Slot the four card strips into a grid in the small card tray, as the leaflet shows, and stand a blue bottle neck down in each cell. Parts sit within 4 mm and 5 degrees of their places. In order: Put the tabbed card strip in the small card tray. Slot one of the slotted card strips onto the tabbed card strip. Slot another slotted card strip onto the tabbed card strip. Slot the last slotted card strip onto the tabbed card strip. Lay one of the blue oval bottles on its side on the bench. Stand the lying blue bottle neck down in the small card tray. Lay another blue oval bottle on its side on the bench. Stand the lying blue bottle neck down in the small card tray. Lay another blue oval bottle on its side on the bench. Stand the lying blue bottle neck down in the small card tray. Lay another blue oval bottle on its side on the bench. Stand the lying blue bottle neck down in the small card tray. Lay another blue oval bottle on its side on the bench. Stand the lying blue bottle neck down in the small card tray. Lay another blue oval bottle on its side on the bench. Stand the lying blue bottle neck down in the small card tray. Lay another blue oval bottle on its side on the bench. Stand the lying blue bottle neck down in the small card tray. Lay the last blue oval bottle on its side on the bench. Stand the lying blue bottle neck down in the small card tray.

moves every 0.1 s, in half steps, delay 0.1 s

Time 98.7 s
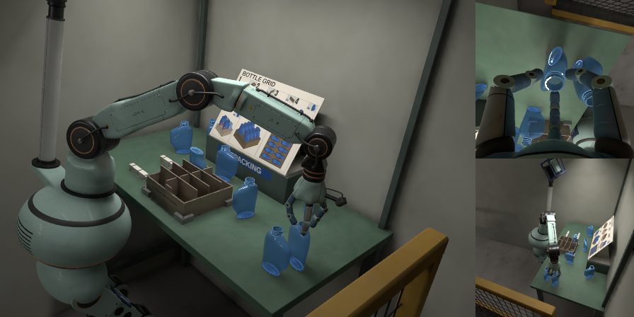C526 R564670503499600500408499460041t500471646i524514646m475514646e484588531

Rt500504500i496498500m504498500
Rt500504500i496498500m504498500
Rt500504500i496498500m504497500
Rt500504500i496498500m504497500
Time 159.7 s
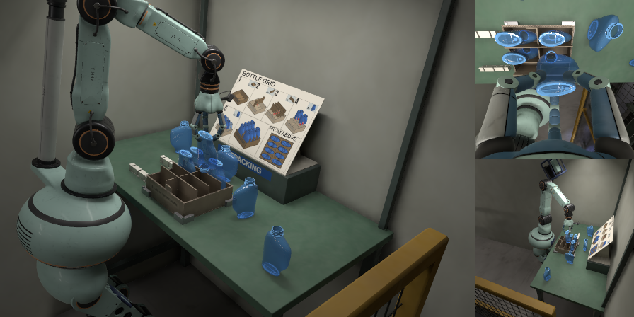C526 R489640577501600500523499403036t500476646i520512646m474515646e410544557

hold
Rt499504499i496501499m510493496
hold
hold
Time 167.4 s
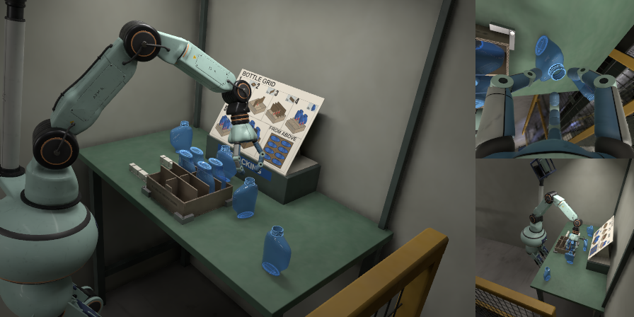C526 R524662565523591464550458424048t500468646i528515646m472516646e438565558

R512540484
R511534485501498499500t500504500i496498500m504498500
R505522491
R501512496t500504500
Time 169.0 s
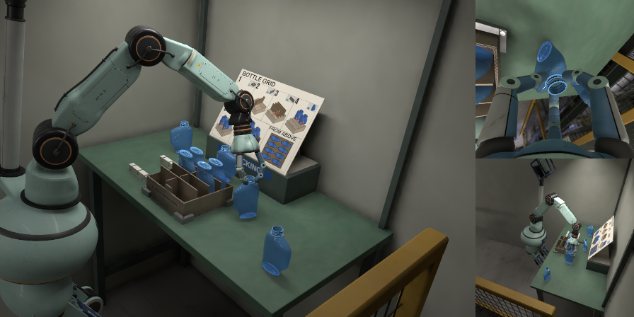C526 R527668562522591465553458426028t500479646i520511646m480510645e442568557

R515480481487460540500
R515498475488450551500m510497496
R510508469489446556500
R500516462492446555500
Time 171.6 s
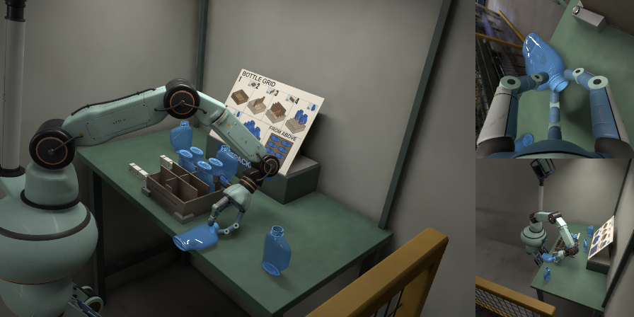C526 R502695531443565450545576547031t500480645i523512648m478513647e469602551

hold
Rt500498500
Rt500497501
R501496501t500496502m500500501
R504476504500500497500
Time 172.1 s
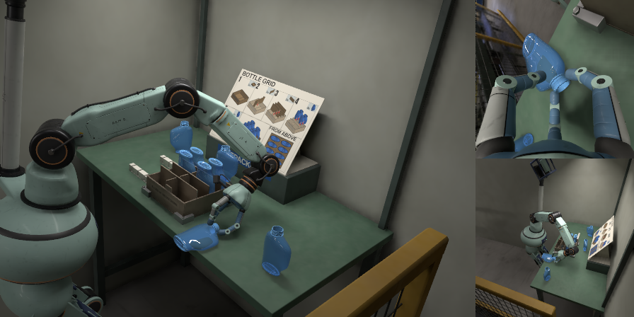C526 R502695531443565450546576547038t500475645i525514646m475514646e469601551

R504452504501504493500t500491501i506504500m494503500
R497440497502516474500t500489500i509505500m491505500
R485442486504530457500
R478448480507540449500t500495500i504503500
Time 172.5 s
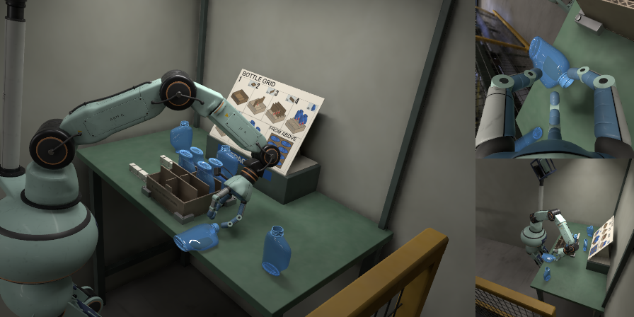C526 R503687531447571453555571545051t500466647i529516647m471516646e465593550

R475458477509546446500
R472468474512550446500
R469472471515552449500
R465476467520552453500
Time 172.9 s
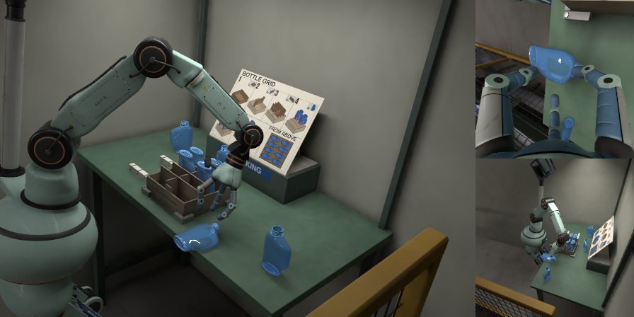C526 R498679527467591473589539524061t500462646i533519647m467519647e449569542

R462482465525554455500
R461488463530554459500
R461494463533552462500
R461502463536550465500
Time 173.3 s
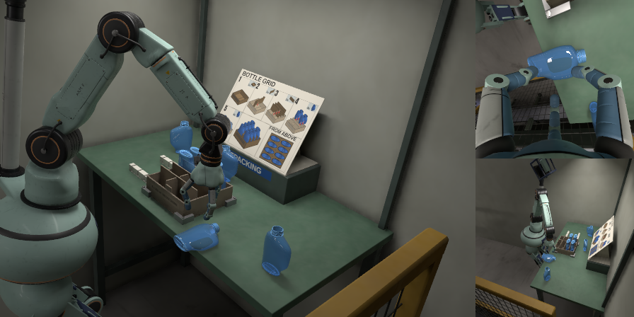C526 R490675521494600498599506488061t500462646i533519647m466519647e430555534

R461508463540548469500
R462512465546548472500
R465516467547544473500
R469520469550540473500
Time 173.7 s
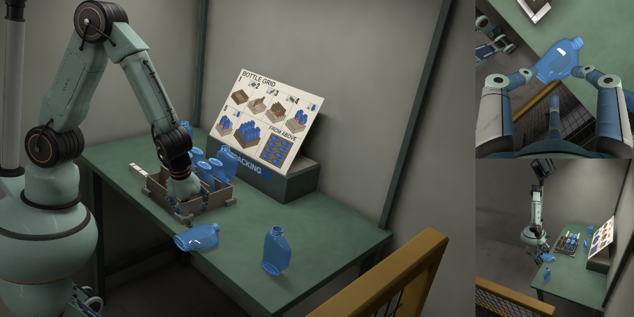C526 R483676514522594525587492452061t500462646i533519647m466519647e421550528

R474522473554538474500
R476524475557534477500
R479526475559530478500
R479530478560526480500
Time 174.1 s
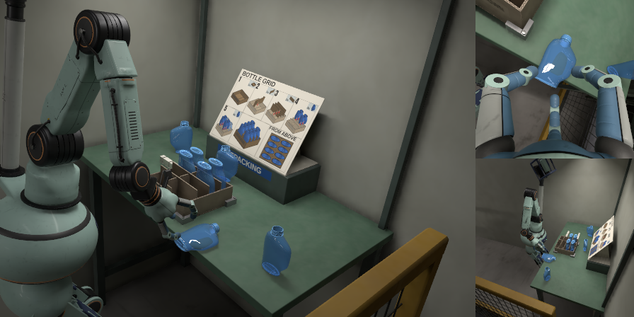C526 R477680509548573548569502428061t500462646i533519647m466519647e427556510

R482532481562524481500
R484536485565520484500
R487538488565516486500
R490542490563512488500
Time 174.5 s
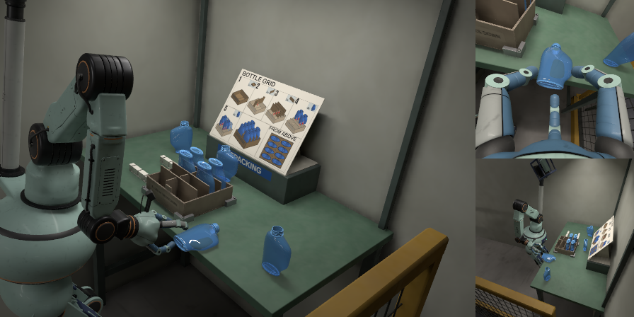C526 R474686505567538564557529423061t500462646i533519647m466519647e436576480

R493544496558508491500
R499542501541504494500
R503538506525502496500
R504524504514500500500
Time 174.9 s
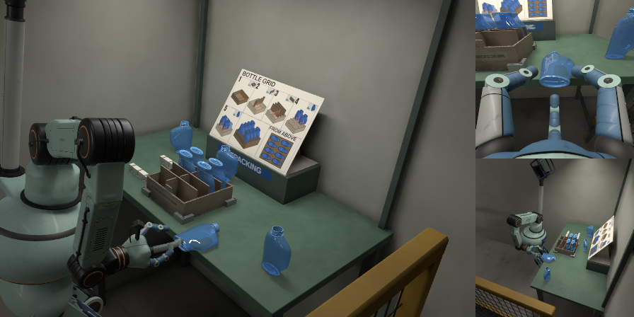C526 R473693504573507568555555436061t500462646i533519647m466519647e441603462

R503512503506500500500
hold
hold
R500500500500500500500
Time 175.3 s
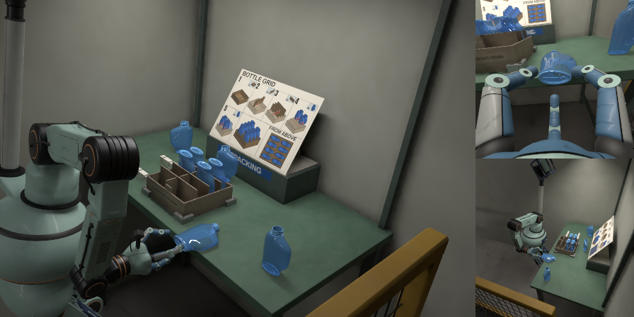C526 R473697504573501568555558440061t500462646i533519647m466519647e443610461

hold
hold
R512504511503500503500
R525506520504498504500
R529504524504498504500
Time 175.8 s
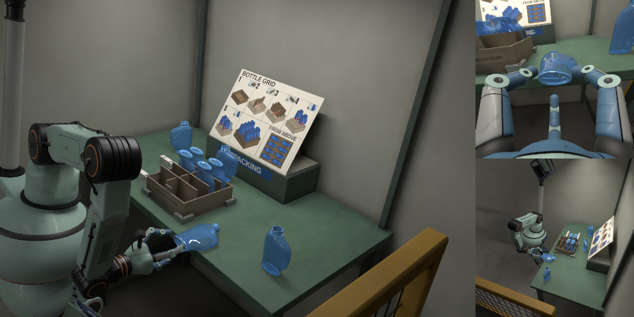C526 R475697506573501569554560441061t500462646i533519647m466519647e445611462

R525502523t500505500i496497500m504498500
R518500516
R509500508t500505500i496497500m504498500
R503500503t500505500i496498500m504498500
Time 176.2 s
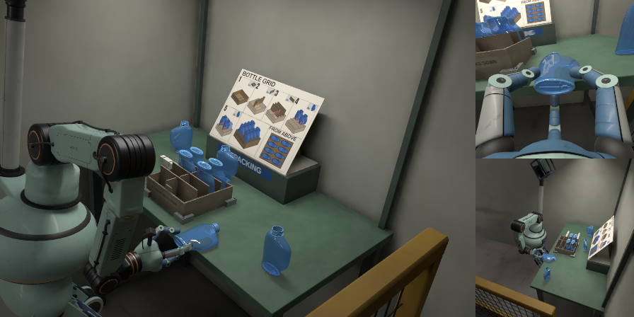C526 R480698510572501569554561442053t500466646i530517647m469518647e451611467

Rt500505500i496498500m504498500
Rt500505500i496498500m504498500
Rt500505500i496498500m504498500
Rt500499500i496498500m504498500
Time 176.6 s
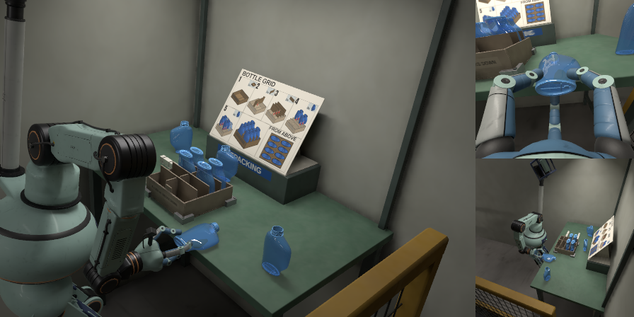C526 R480698510572501569554561442043t500471647i526515647m474515647e451611468

Rt500499500i501500500m504497500
Rt500504499i496498499m503498499
Rt500508498i492496497m508496497
R501496501t500508497i490495496
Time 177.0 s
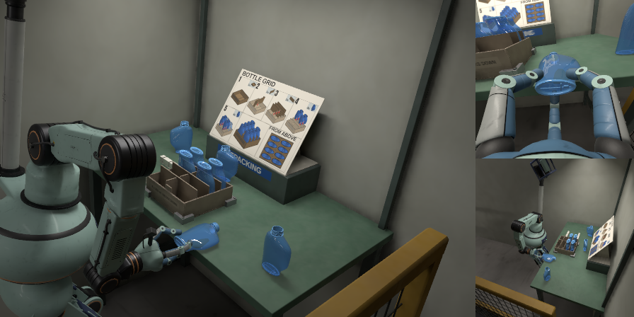C526 R480698510572501569554561442041t500472647i525514647m475514647e451611468

R501476501t500505498i492496497m507496497
R504452504t500503499i496500499m506496497
R513426518m507495497
R524408530t500504499i496501499m508494497
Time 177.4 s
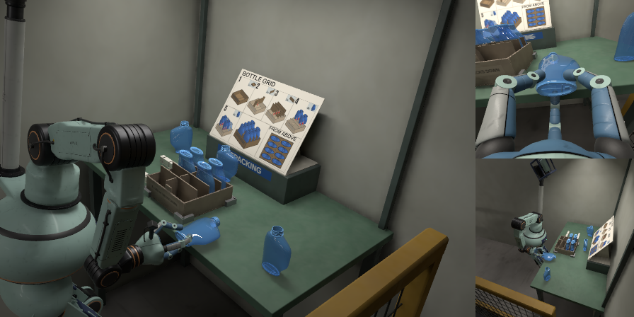C526 R481691511572502569554561442038t500474646i522512645m475515646e450606469

R526400543497500503500i495500499m509493497
R523396549490500510500t500505499i494500499
R517406549478498521500t500504499i496501499m507495497
R510424542469498531500i495500499
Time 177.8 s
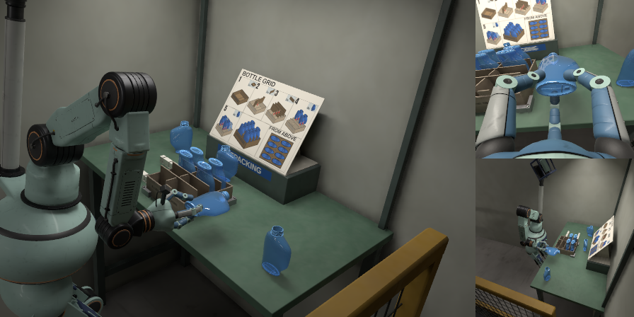C526 R486670520572510569550561439037t500474646i522512646m475515647e447581486

R505440535462500538500i496501499
R505448532458500543500i495500499m509494497
R504452534458498543500t500504498
R504450537458498543500
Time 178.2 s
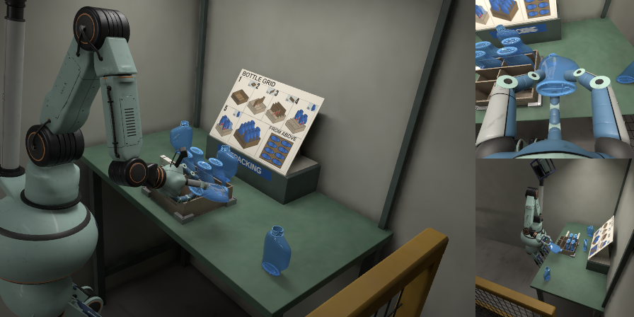C526 R487658528562549561534553422037t500474646i521513646m474515646e424553517

R501448542458500543500i495500498
R499444548458500540500
R498440558460498537500
R494438571464498535500
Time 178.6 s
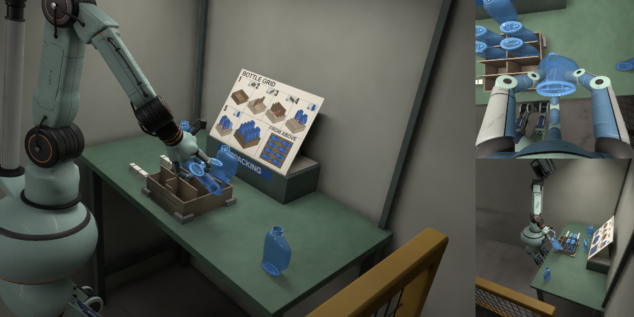C526 R486648537541582540522534409037t500475646i521513645m474515647e398545538

R485438584467498532500
R474440596470496529500
R463452605475496526500
R453466606478496523500i496500499
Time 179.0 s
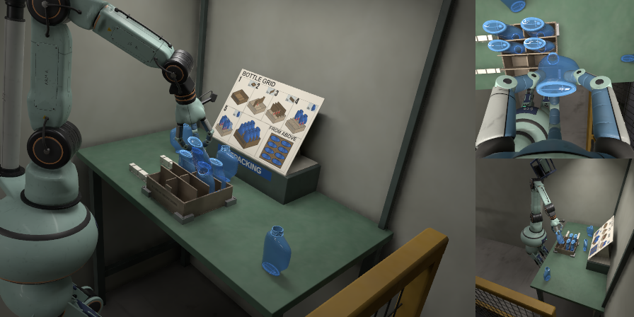C526 R482635556521596519519515403037t500475646i521513645m474515647e387544539

R443484608480494522500
R434500606481494523500
R433520593484496523500
R439534577488496519500
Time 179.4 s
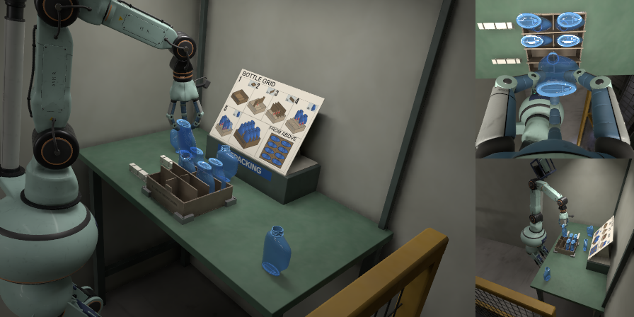C526 R469632578506600504522502402037t500475646i521513645m474515647e390544537

R458542551
R477540528
R490528510
R496514504
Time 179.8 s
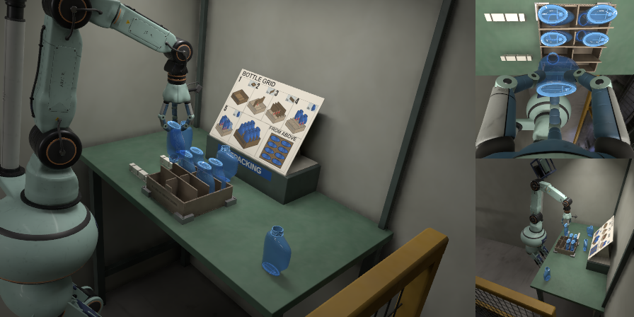C526 R461640588501600500523500403037t500475646i521513645m474515647e396545539

hold
hold
hold
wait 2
R503512508490498502500
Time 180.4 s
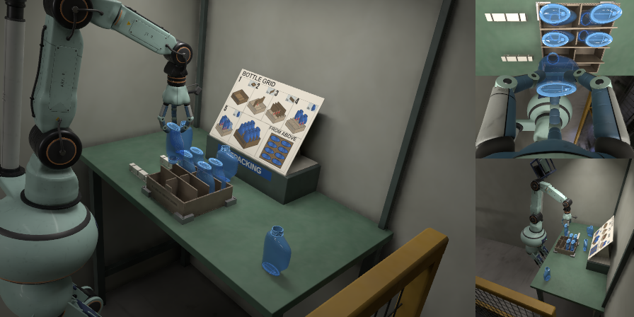C526 R461641588500600500523500403037t500475646i521513645m474515647e396545540

R506526514482496502500
R506538514484496499500
R503546508492498500500i496501499m510494496
R500550503
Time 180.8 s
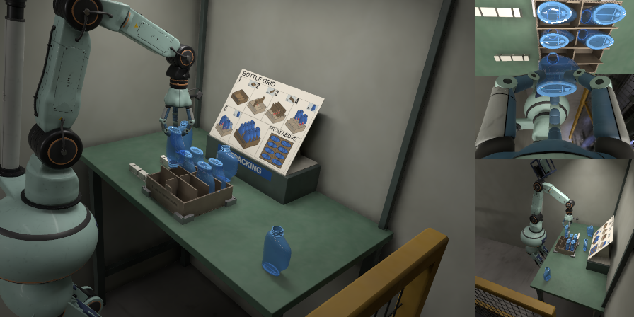C526 R462646590500600491525491404037t500475646i521513645m474515647e402546545

R500552500
R500552500
R500552500
R500550500
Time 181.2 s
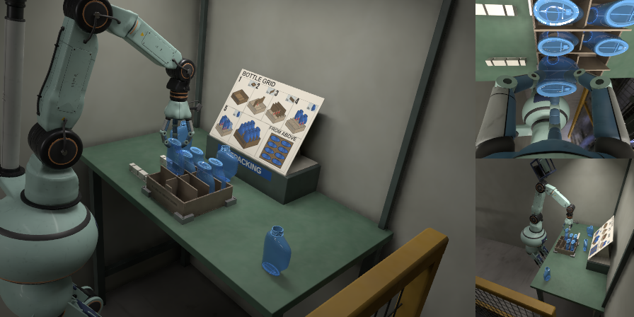C526 R462657590499599490526490404037t500475646i521513646m474515646e407548549

R500548500
R500544500
R500534500
R500518500
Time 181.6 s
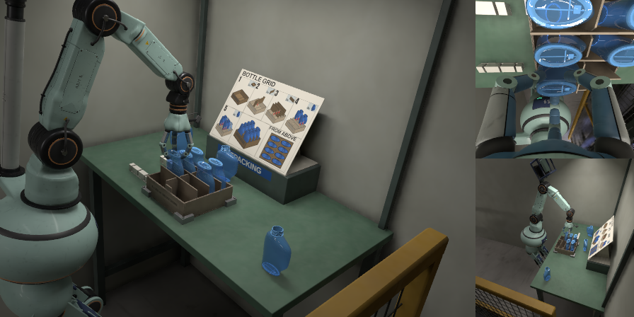C526 R462667590499599490526490404037t500475646i521513646m474515646e411550553

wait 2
R500502500t500502499i497500499m508496497
Rt500501500i499500500m503499499
Rt500499500i501501500m499500500
Rt500497500i503502500m497501500
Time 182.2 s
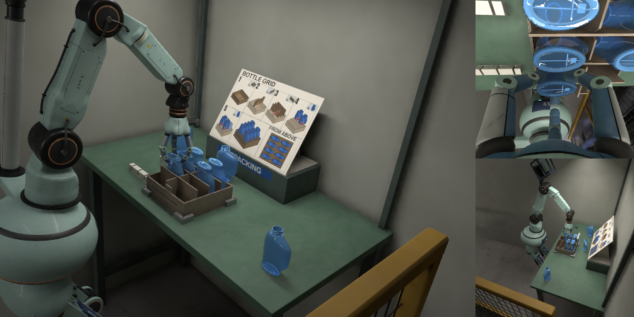C526 R462669590499599490526490404038t500475646i521513646m474515646e412551554

Rt500495500i505503500m496502500
Rt500491501i508504501m494503500
Rm497502500
hold
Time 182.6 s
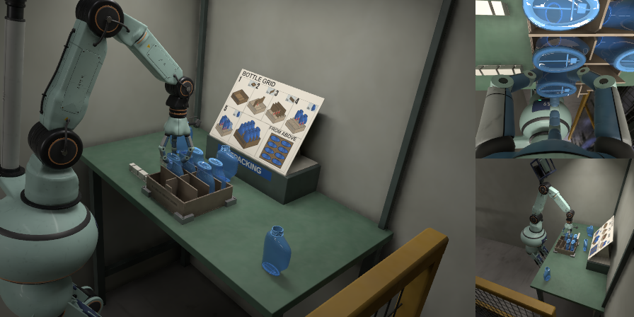C526 R462670590499599490526490404051t500467646i528517646m469518647e412551554

hold
hold
Ri501500500
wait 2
R500474500
R504448493499502499500t500503500i497498500m504498500
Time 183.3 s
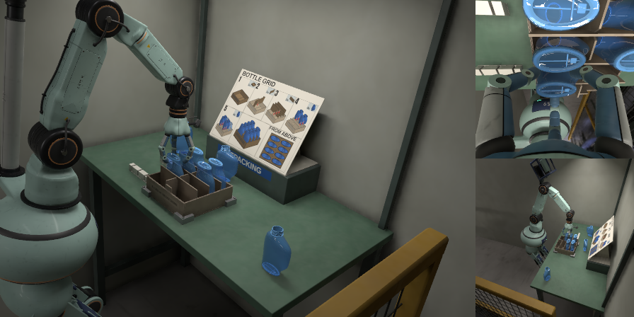C526 R462669590499599490526490404056t500465646i531518646m468518646e412551554

R521442462496510502500t500503499i496497499m504498499
R544452432493520507500t500503500i497498500m503498500
R568470413495528509500t500503499i497498499m503498499
R582488404496528507500t500499500i501501500m499500500
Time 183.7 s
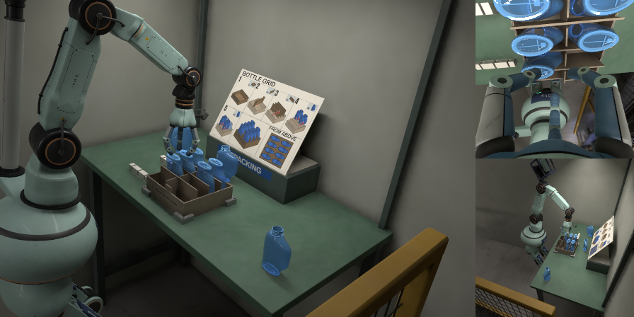C526 R469658581495599488516488402048t500468646i527516646m472516646e409549549

R587500401500526506500t500502499i496498499m504498499
R588506396504522504500t500498501i501501501m499501501
R588508396508516500500t500502500i497498500m503498500
R587510395513512498500t500506499i493496498m507496498
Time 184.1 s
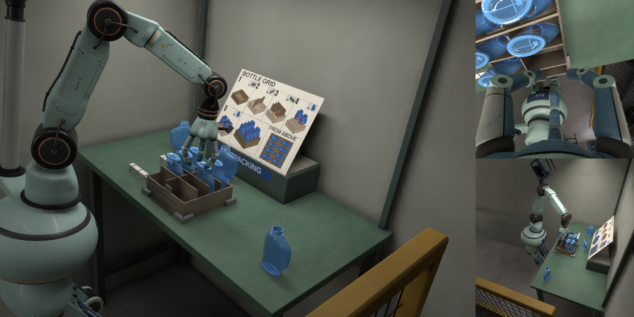C526 R487658559489599492498492400047t500468646i526515646m473516646e419551547

R584512395515508495500t500500501i501501500m499500500
R581512395517504494500t500498501
R581510392518500489500
R581508392519496482500
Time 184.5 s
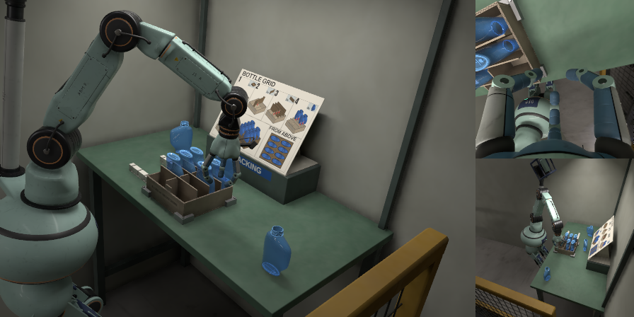C526 R505660537491599505493504400045t500469647i526515646m474515646e431556539

R578504393518492478500
R577502391518490475500
R575500393515486470500
R574498394512484467500
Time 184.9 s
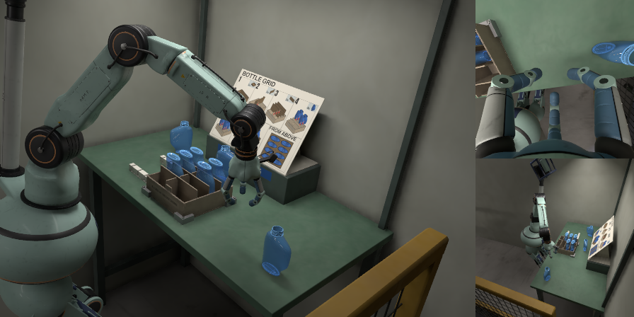C526 R522660515506598519501519402047t500468647i527516646m472516646e441562527

R570498398507484466500
R562500410504486466500
R549508436502490472500
R534514463499492480500
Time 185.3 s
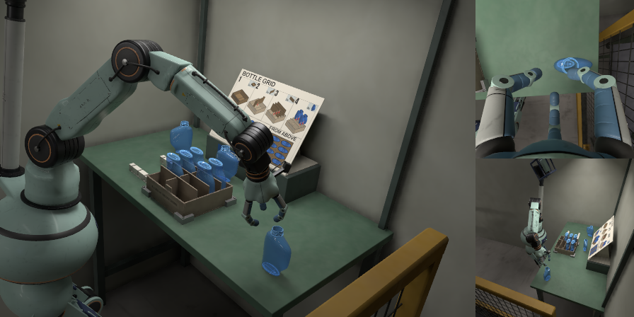C526 R537660494526593527517523404047t500468647i527516646m472516646e447569514

R521512484
R510508493498498496500
R503504497500500497500
hold
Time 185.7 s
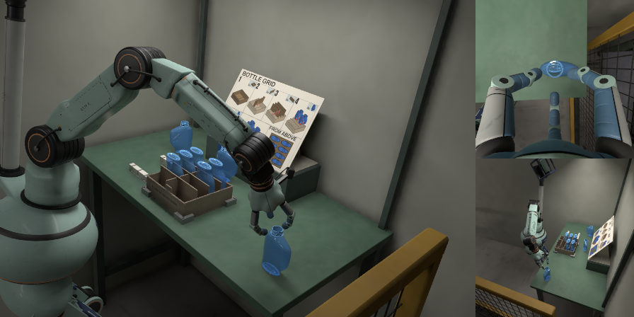C526 R541662491531591527521521405047t500468647i527516646m472516646e450572511

hold
hold
hold
R507516507500502500500
R513534512
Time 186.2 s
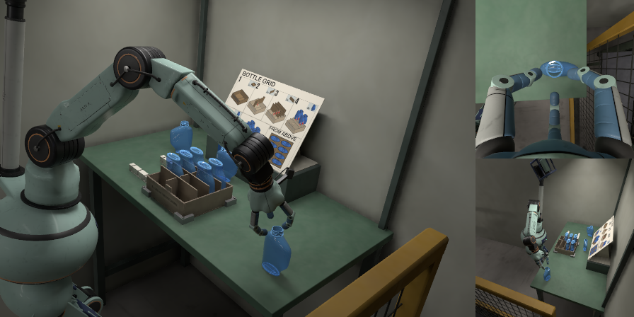C526 R541663491532591527521521405047t500468647i527516646m472516646e449572511

R515540514500502500500
R512536511t500505500i497498501m504498501
R509524508
R504514504t500505500i496498500m504498500
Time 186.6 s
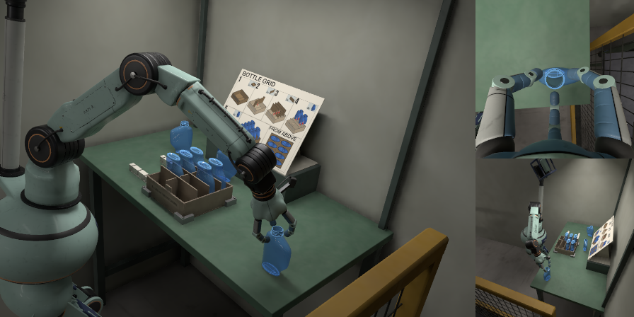C526 R544670493532591527520521404044t500471647i526515647m474515647e453575511

Rt500505500i495497500m505497500
Rt500505500i495497500m505497500
Rt500505500i495497500m505498500
Rt500501499i499499499m502499499
